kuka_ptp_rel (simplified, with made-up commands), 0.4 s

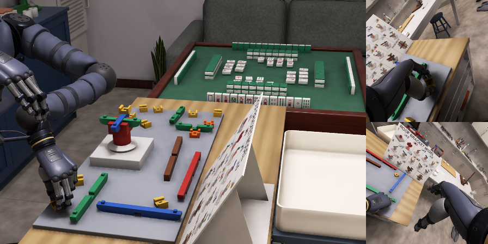R joints 93 77 -51 123 87 -98 43, 424 -334 329, 0 0 -100, 100 0 0, 96, tips 15 -12 123, 21 106 124, 4 106 125, -13 107 122, -28 104 102. L joints 71 -8 -93 95 33 -80 75, 412 -220 35, 4 -2 -100, -85 52 -4, 26, tips 14 -25 124, 24 -65 126, 7 -67 125, -10 -40 63, -21 -39 56. Torso joints 609. Camera 1033 -1199 743, -26 87 -41, 96 28 -2

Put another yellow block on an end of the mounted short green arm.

R: PTP_REL {A1 0.04, A2 -0.10, A3 0.00, A4 0.01, A5 -0.03, A6 -0.08, A7 0.07}
L: PTP_REL {A1 4.03, A2 8.21, A3 5.00, A4 10.21, A5 6.68, A6 0.21, A7 -7.63}
L: GRIP(10.8)
L: SET_ring({ring_x 0.1, ring_y 0.0, ring_z -2.7})
L: SET_little({little_x -0.4, little_y 0.2, little_z -1.7})
